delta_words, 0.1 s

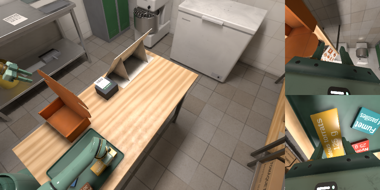R -199 885 212, -1 100 0, -80 -1 61, 57. L -691 707 643, 57 78 25, -40 0 92, 50. Base. Camera 911, 0 81 59, 100 0 0

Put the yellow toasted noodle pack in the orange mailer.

R left 7 up 41 away 6 ccw 1 close 10 L left 1 up 1 tipaway 0 B500500500
